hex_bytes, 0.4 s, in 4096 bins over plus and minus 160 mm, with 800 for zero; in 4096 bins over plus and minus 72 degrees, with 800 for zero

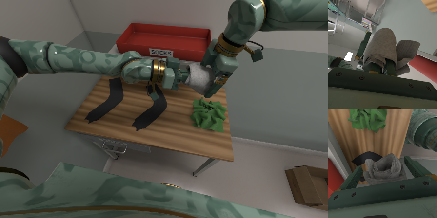R 144 301 336, -21 98 7, 6 8 -99, 110. L 111 274 325, 97 22 7, -11 17 98, 9. Base. Head 11 54. Camera 1434, 0 81 58, 100 0 0

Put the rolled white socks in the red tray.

80180580E8008008000067FD7FD7FE800800800E9B800800800800800
